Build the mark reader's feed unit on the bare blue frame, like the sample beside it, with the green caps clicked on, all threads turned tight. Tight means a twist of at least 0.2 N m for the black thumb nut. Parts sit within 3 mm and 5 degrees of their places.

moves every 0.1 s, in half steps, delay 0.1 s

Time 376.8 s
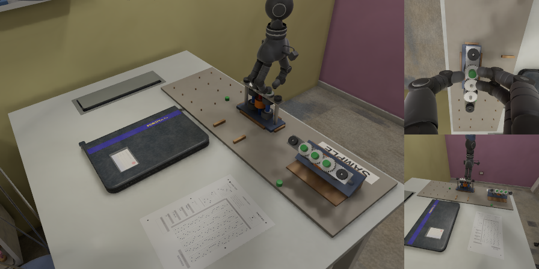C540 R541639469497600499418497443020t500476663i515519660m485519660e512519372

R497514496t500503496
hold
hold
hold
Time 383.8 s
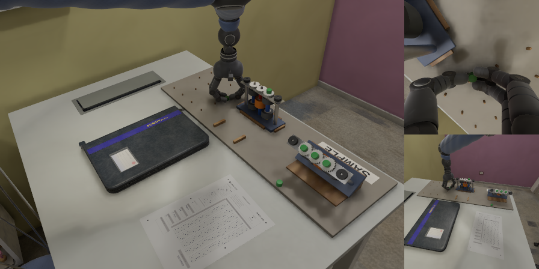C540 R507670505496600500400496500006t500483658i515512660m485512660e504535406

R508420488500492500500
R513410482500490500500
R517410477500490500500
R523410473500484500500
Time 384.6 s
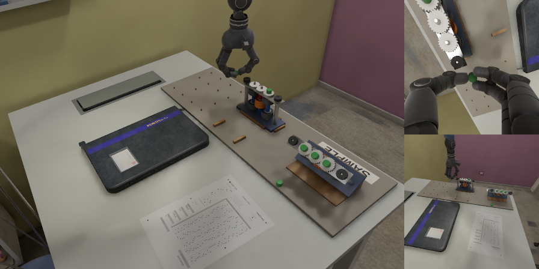C540 R518638493497600500403497476006t500483658i515512660m485512660e510520389

R553490443500468500500
R552496445500468500500
R548504445498468499500
R537506458498474499500
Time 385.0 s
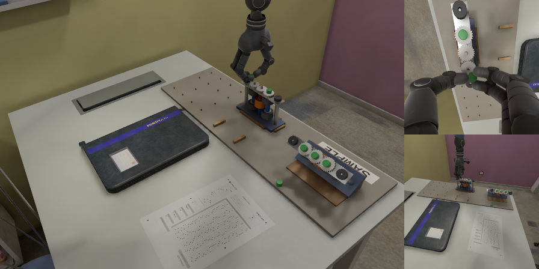C540 R530637481497600499412497453006t500483658i515512660m485512660e511518380

R525506470501484498500
R511502485501492498500
R501498494
hold
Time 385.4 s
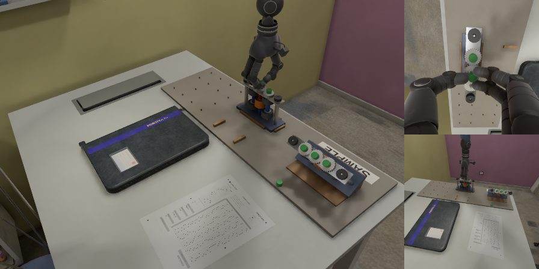C540 R536638476497600499418497443006t500483658i515512660m485512660e511519377

hold
R496500498
R497504496
R497504496
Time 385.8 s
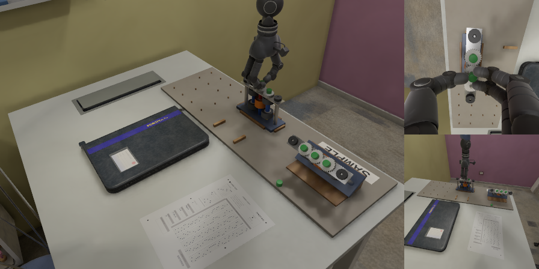C540 R535639476497600499418497443006t500483658i515512660m485512660e511519377

R496504498
R496504500
R498504499
R498504499
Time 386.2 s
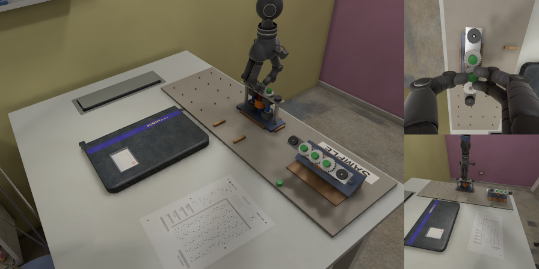C540 R535641476497600499418497443006t500483658i515512660m485512660e511520378

hold
R496498498
hold
hold
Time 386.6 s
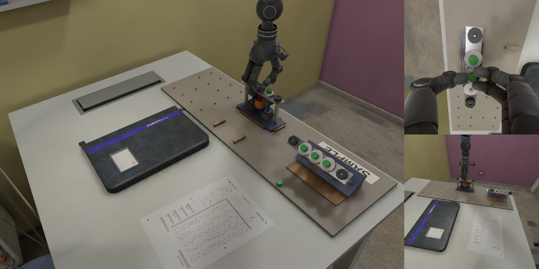C540 R535642476497600499418497443006t500483658i515512660m485512660e511520378

Rt500501500i500499499
Rt500501500i500500501m500500501
Rt500498500i500502500m500502500
Rt500497500i500503500m500503500
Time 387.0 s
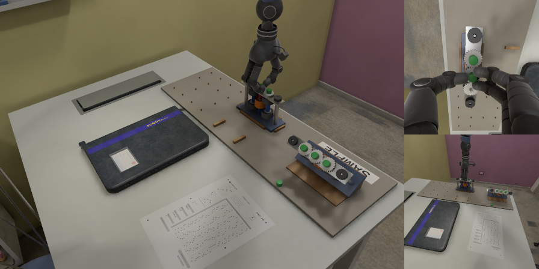C540 R535642476497600499418497443007t500482659i515512661m485512661e511520378

Rt500496499i500505499m500505499
Rt500496500
Rt500498500i500505500m500505500
Rt500501500
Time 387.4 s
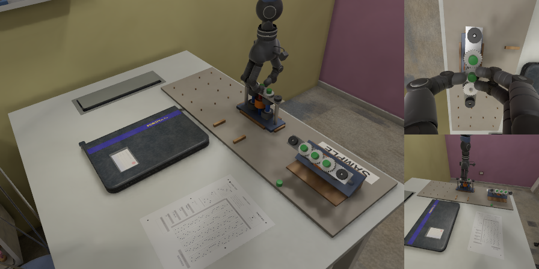C540 R535642476497600499418497443016t500478659i515517660m485517660e511520378

hold
Rt500501500
R498490499
R498478499
R495472497
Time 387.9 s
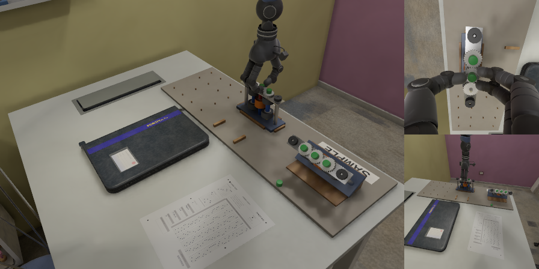C540 R535641476497600499418497443017t500479659i515519660m485519660e511519377

R490474493
R484484488
R476494485
R478502485
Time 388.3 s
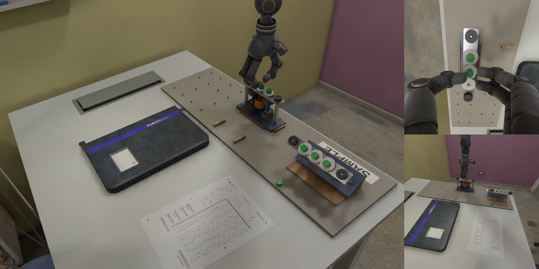C540 R533637474498600499418497443018t500479659i515519660m485519660e512518374

R488506492
R496510498
R498512499
R496514498
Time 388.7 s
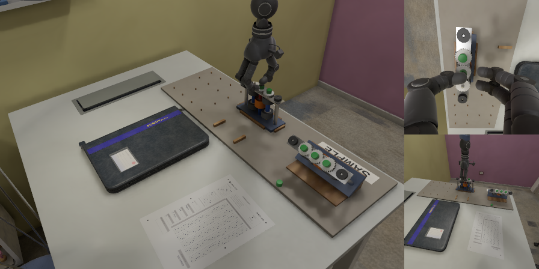C540 R531639473498600499418497443017t500480657i515519660m485519660e512519373

R495518497e500504518
R495522496t500499503
R495526496t500499505
R494526495t500498506
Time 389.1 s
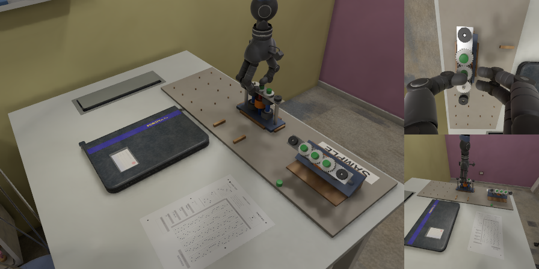C540 R532640473498600500418499443016t500481654i515519660m485519660e512519374

R492524494496500503500
R492518494t500496509
R490506493t500495510
R490494493
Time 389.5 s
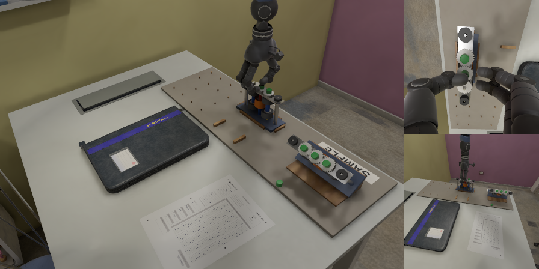C540 R532640473499600500417499444015t500482655i515519660m485519660e512519374

R492486494t500494509
R502484501
R518488513
R521496516t500497501
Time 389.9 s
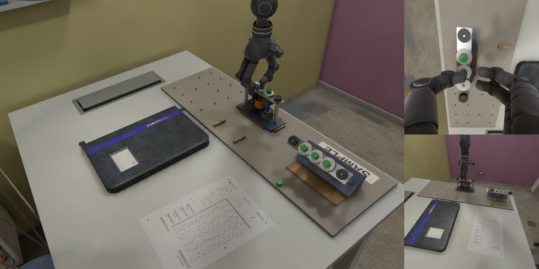C540 R532637474498600499418497443019t500477664i515519660m485519660e512518375

R513506510t500499499
R504514502t500502496
R499518497t500504495
R497514496
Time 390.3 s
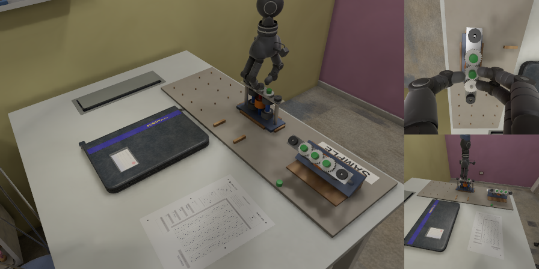C540 R536640476497600498418497443020t500477662i515519660m485519660e511519378

hold
hold
hold
hold
Rt500505500i500495500m500495500
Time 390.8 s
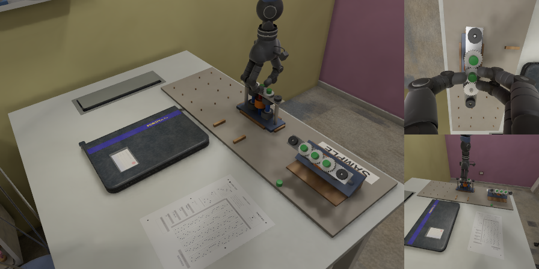C540 R536642476497600498418497443017t500479659i515519660m485519660e511520378

hold
Ri500495500m500495500
Rt500499500i500495500m500495500
Rt500498499i500495500m500495500
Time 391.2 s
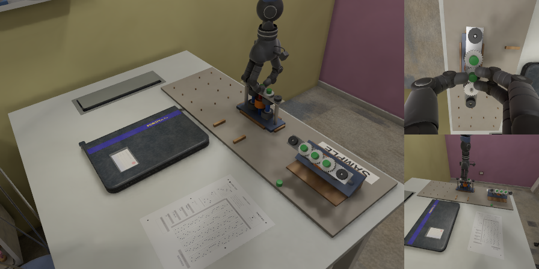C540 R536642476497600498418497443009t500483660i515514660m485514660e511520378

Ri500495500m500494500
Rt500501499i500500499m500499499
Rt500503499i500499499m500499499
R498496499
R498492499t500503499i500498499m500498499
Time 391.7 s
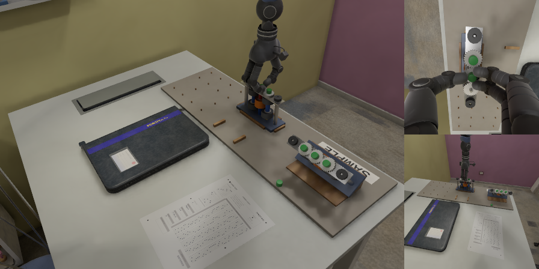C540 R536642476497600499418497443007t500482659i515512660m485512661e511520378

R498488499
R496486498
R496488498
Rt500502500m500498499
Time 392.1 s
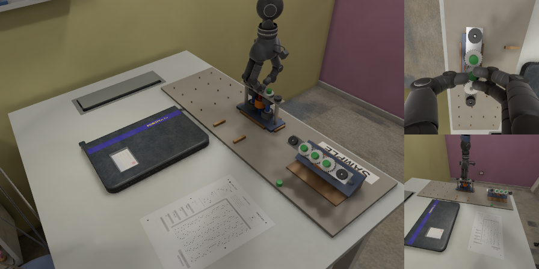C540 R536640476497600499418497443004t500484658i515510659m485511660e511519377

hold
Ri500499500
hold
Rm500499500
Rt500502499i500499500
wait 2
R495484497t500501499i500501500m500501500
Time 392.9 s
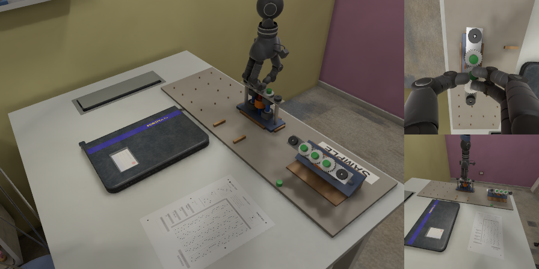C540 R536640476497600499418497443001t500485658i515509659m485509659e511519378

R495472491500502500500t500497500i500505501m500505501
R498464466500516500500t500494500i500510501m500510501
R501464436500530500500t500492501i500511501m500511501
R502474410500542500500m500508500e502494415
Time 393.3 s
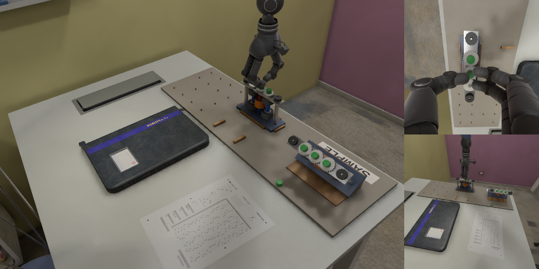C540 R536635471497600499413497451011t500482658i515515660m485515660e512518368

R503486395500550500500e500494405
R502494393501552503500
R500498392499554502500
R500502392499552502500
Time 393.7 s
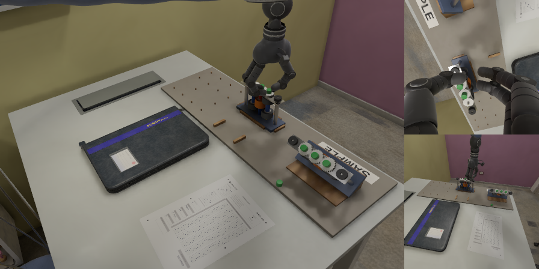C540 R536632448497600500401497487021t500477659i515521660m485520660e511517345

R503502391500552500500
R503504391500552500500
R503506391499552502500
R501510390499552502500e473504412
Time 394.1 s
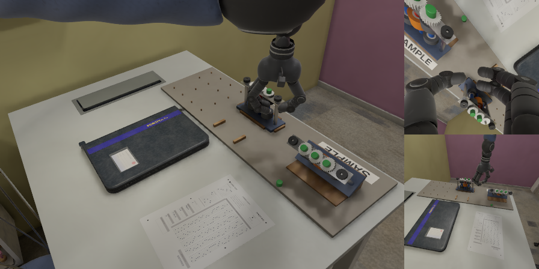C540 R537634424497600502404497527021t500477659i515521660m485521660e507516322

R501516394500552500500e469508415
R502532402500548500500
R501546412500542500500
R501558432500532500500
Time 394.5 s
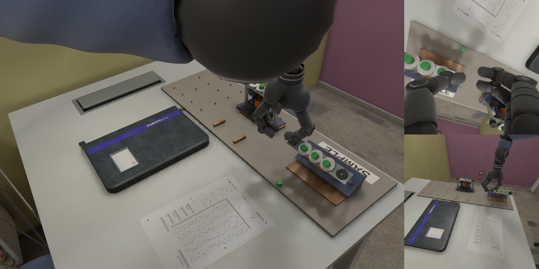C540 R538640402497600503421496561021t500477659i515521660m485521660e500517305

R500562453500522500500
R498568477500510500500e505506513
R498574490e514510531
R500564500e514506535
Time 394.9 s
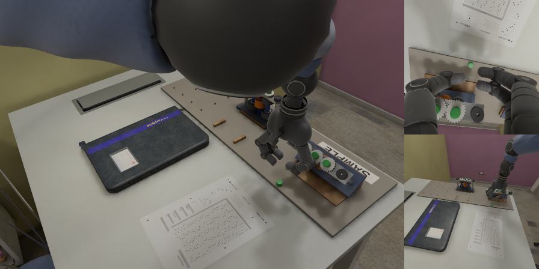C540 R538656393497600503430496572021t500477659i515521660m485521660e501517306

R498548499e512504530
R496524498
hold
hold
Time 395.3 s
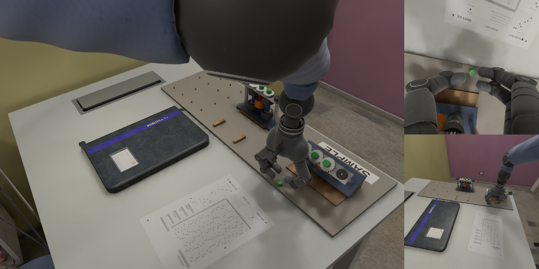C540 R538665393497600503430496572021t500477659i515521660m485521660e502518309

hold
hold
hold
R500498500
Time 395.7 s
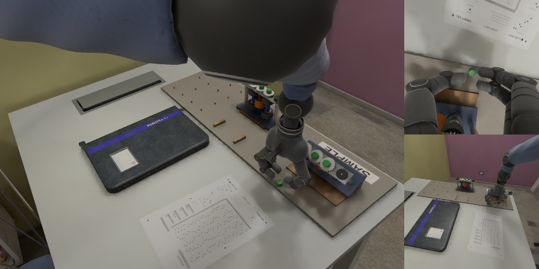C540 R538665393497600503430496572021t500477659i515521660m485521660e502518309

hold
R497496501
hold
R498496499
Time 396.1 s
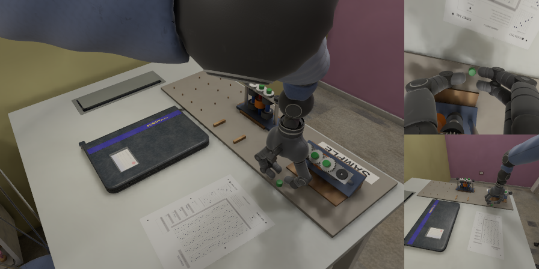C540 R539665394497600503430496571021t500477659i515521660m485521660e502518310

hold
R498502499
R498514499
R499522497
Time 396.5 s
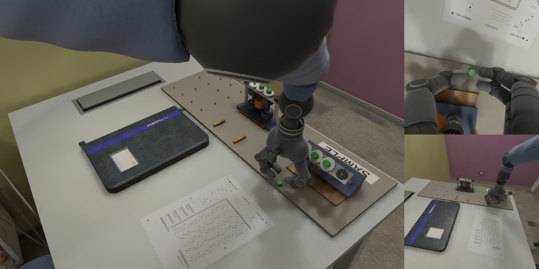C540 R539667394497600503430496572021t500477659i515521660m485521660e503518311

R498522499
R498518499
R498512499
R496506498
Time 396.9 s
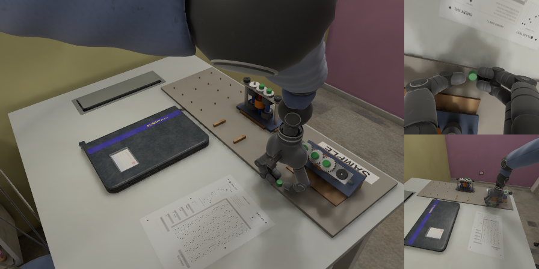C540 R539672394497600503430496572021t500477659i515521660m485521660e504518314

R496504498
hold
hold
Rt500506501i500495500m500496500
Rm500495500
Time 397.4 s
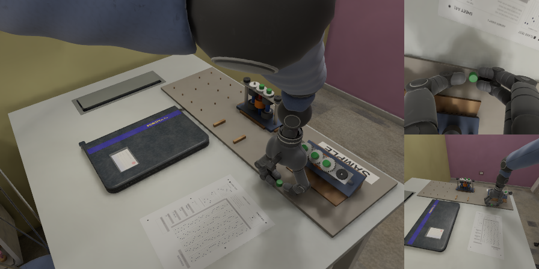C540 R539673394498600503430496572020t500478658i515520660m485520660e504518314

Rt500506500i500495500m500495500
Rt500504500i500494500m500495500
Rt500503500i500495500m500495500
Rt500503500i500495500m500495500
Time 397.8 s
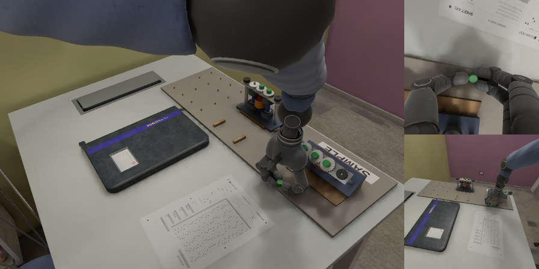C540 R539673393498600503430497572009t500483659i515514661m485514660e504518314

Rt500498500i500498500m500498500
Rt500500499i500499499m500499499
R497496501t500501499
R497484501t500503499i500498499m500499499
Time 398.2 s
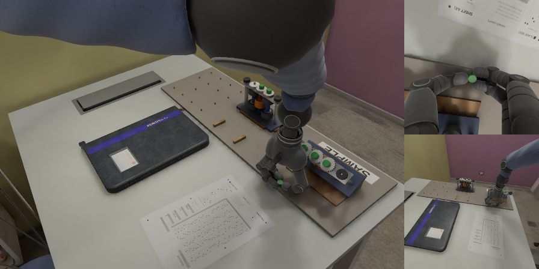C540 R539673394497600503430496572008t500482658i515512660m485513660e504518314

R497466501
R496442505500498500500
R495422511500494500500m500498499e490498478
R494410517500492500500e492502479
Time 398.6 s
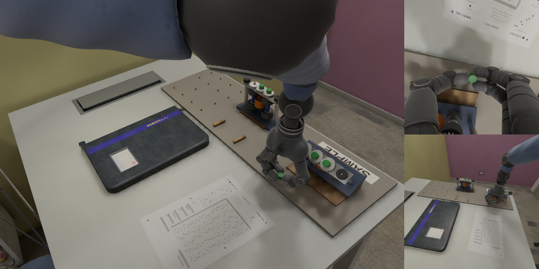C540 R539661395498600503429496570007t500483658i515512660m485513660e502517308

R496404522500492500500e492502483
R496408533499486502500
R493418548499478502500
R489440570499468502500
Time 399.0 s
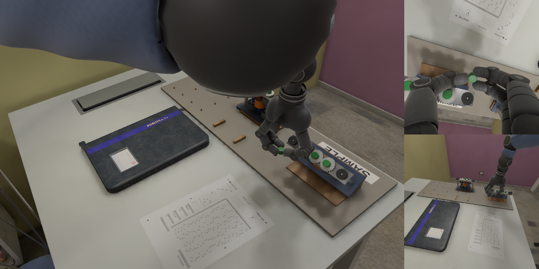C540 R538642402497600503421496562007t500483658i515512660m485513660e501517306

R489460590498462499500
R489476599498458499500
R488482601500456500500
R487486598500456500500
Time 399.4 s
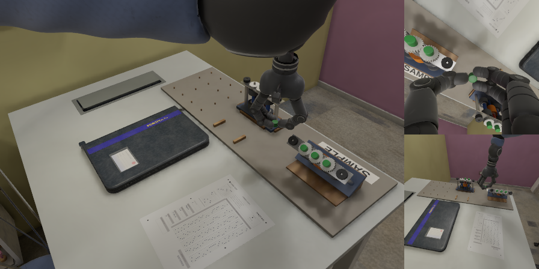C540 R536636423497600502406496534007t500483658i515512660m485512660e507517323

R487488598500456500500
R488490596501456498500
R488492596501456498500
R487492598501456498500
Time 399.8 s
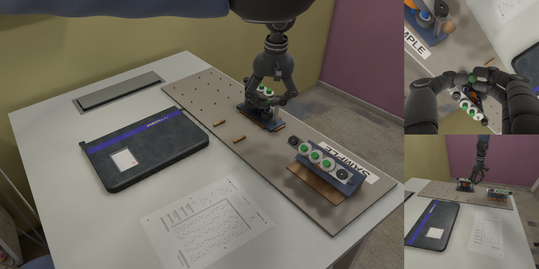C540 R534634445496600501400496500007t500483658i515512660m485513660e511518344

R489494599501456498500
R488496596499456497500
R488498596498456499500e499488610
R487502598500456500500e496486613
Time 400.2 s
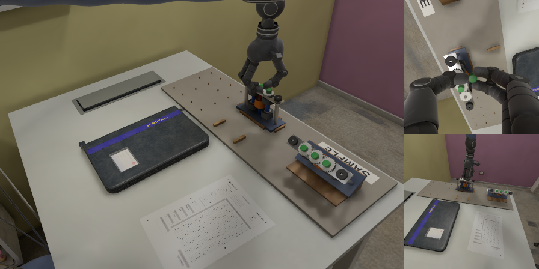C540 R532635467496600499406496466007t500483658i515512660m485512660e512518367

R489504594501458498500
R489516566501468498500
R493516539503482499500
R498510514503492499500
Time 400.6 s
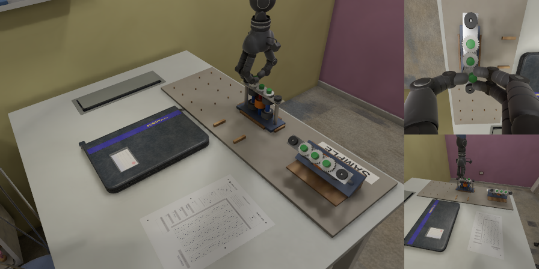C540 R531638483497600498417496444007t500483658i515512660m485512660e511518383

hold
hold
hold
hold
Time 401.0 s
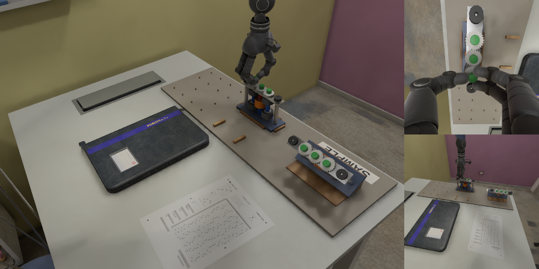C540 R531638483497600499418497443007t500483658i515512660m485512660e511518384

R496496498
hold
hold
hold
R496498498
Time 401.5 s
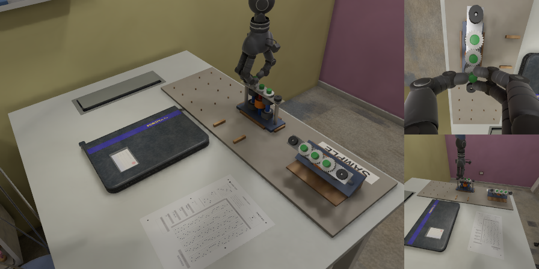C540 R531638483497600499418497444007t500483658i515512660m485512660e511518383

R495502496
R497506496
R496506498
R496506498
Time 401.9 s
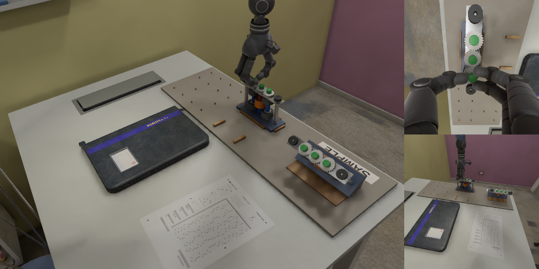C540 R530640483497600499417497444007t500483658i515512660m485512660e511519384

R498504499
R498502499
R496502498
hold
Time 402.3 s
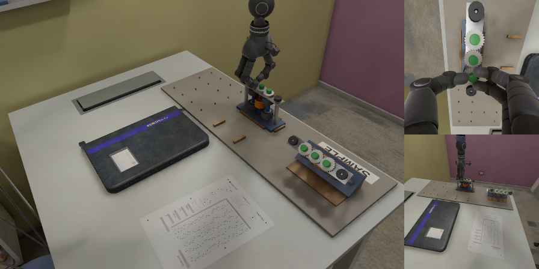C540 R530642483497600499417497444006t500483658i515512660m485512660e511519384

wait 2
Rt500501500i500499500m500499500
Rt500501500i500499500m500499500
Rt500498500i500502500m500502500
Rt500497500i500503500m500503500
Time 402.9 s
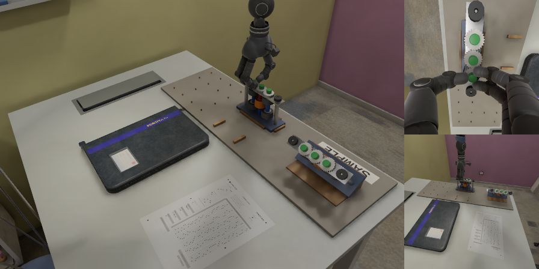C540 R530642483497600499417497444007t500483658i515512661m485513660e511519384

Rt500496500i500505500m500505500
Rt500496500i500504500m500504500
Rt500499500i500505500m500504500
hold
